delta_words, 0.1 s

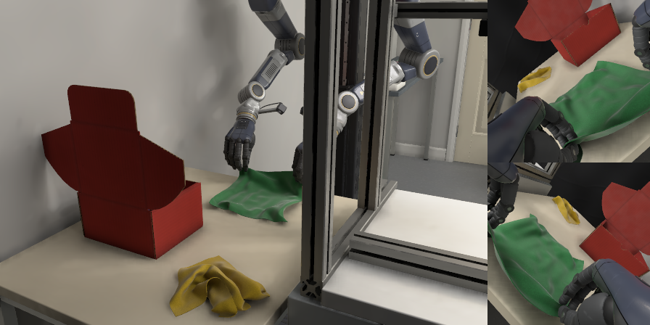R -11 498 1346, -5 98 -20, -26 -21 -94, 0, tips 16 42 123, 21 56 125, 4 56 124, -13 53 122, -28 55 110. L 146 500 1253, -20 97 -10, 63 21 75, 0, tips 15 -43 122, 20 -56 125, 4 -57 124, -13 -54 122, -28 -56 109. Base. Camera 549, -1 34 94, 100 3 0

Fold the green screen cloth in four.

R left 9 down 1 away 12 tipaway 1 cw 1t500503499i500497499m500500500r500500500l500501500 L left 8 down 1 away 12 tipaway 1 tipright 1t500499500i500502499m500500500r500499500l500499500 B500500500
